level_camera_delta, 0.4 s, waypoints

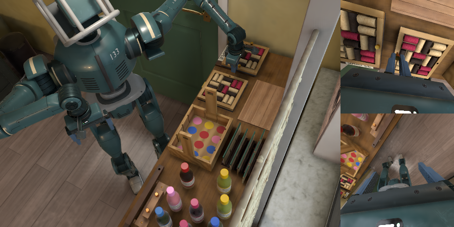R -376 869 526, 0 100 0, -91 0 -42, 110. L 157 1129 990, 0 100 2, -49 2 -87, 12. Base. Camera 1221, -11 82 55, 99 13 0

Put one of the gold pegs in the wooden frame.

R500500500 L482519509500500501489 B500500500
